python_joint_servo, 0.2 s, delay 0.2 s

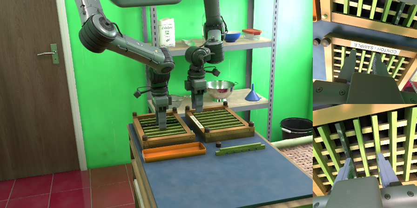R joints 53 -1 -127 97 -59 -41 100, 138 6 61, 0 0 -100, 100 -1 0, 50. L joints -31 16 -16 122 -60 -85 -9, 170 151 121, 0 0 -100, -100 0 0, 35. Torso joints 693. Base. Camera 1414 -254 594, -93 18 -33, 21 98 -5
right.servo_j([0.927, -0.024, -2.210, 1.699, -1.036, -0.714, 1.744])
right.gripper.move(0.050)
left.servo_j([-0.547, 0.273, -0.280, 2.131, -1.043, -1.488, -0.149])
left.gripper.move(0.035)
torso.move(0.693)
base.move(0.000, 0.000, 0.000)

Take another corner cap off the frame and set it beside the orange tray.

right.servo_j([0.918, -0.024, -2.223, 1.676, -1.008, -0.712, 1.718])
left.servo_j([-0.346, 0.684, -0.884, 2.198, -0.773, -1.406, 0.247])
torso.move(0.692)
